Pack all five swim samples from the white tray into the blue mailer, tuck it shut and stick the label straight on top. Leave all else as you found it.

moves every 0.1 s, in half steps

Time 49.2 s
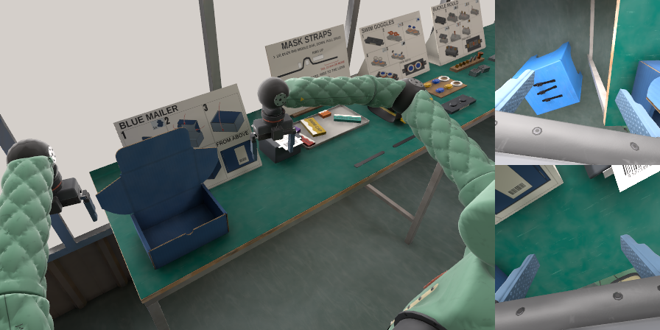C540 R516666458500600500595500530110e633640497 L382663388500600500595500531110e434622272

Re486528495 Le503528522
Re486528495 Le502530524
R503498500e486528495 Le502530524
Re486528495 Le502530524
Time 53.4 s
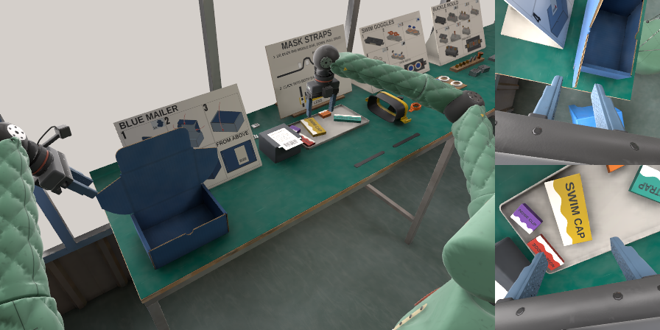C540 R566671527500600500594500533085e683652495 L401641397543586528553500415040e437631276

hold
R497514508500500500495
R494534518500500500487
R488556529e481522508
R487566533500500500485e481526508
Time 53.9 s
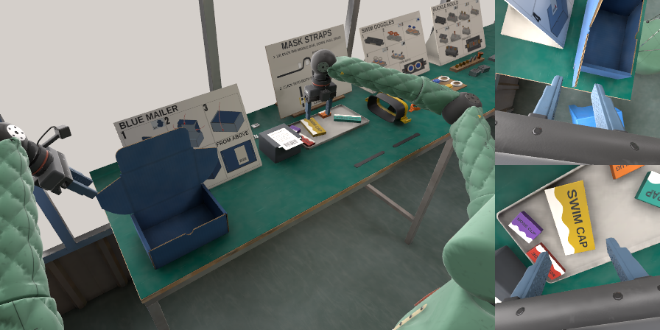C540 R564678530500600500595500533072e682655496 L401641397543586528553500416040e437631277

R489562524e481526508
R493556515e484526508
R498546506
R502540501
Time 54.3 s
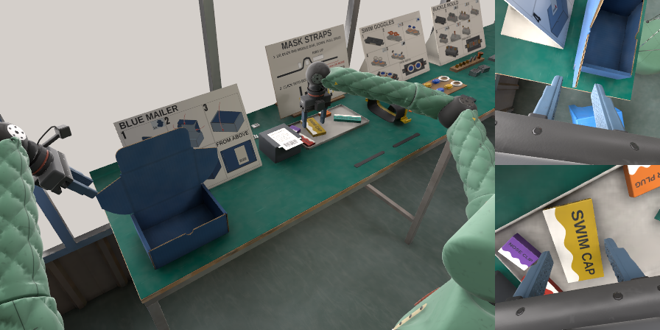C540 R562690534501600500594500533070e681659497 L401641397543586528553500415040e437631276

R503524500
hold
hold
R503498500502502501460
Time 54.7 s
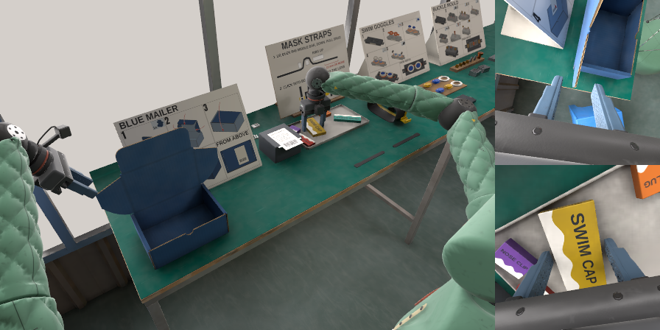C540 R562694534500600500594500533070e681661497 L401641397543586528553500415040e437631276

R503498500502502501460
R503498500500500500460
R503498500499498502490
R503498500499500502490
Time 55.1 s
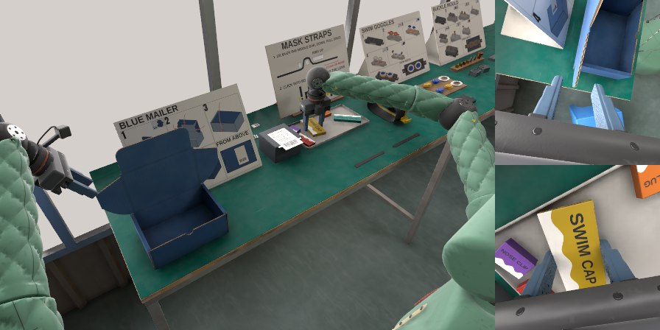C540 R562694534500600500595500533057e682661497 L401641397543586528553500415040e437631276

R503498500500500500490
hold
hold
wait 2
R501480498
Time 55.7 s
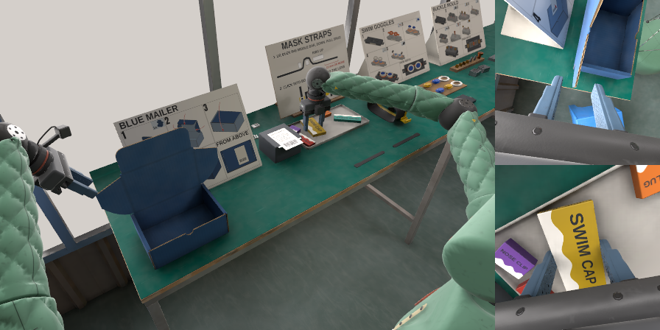C540 R562694534500600500595500533057e682661497 L401641397543586528553500415040e437631276

R500458497
R491430483
R480416467500498500500e466464499
R464414445500496500500
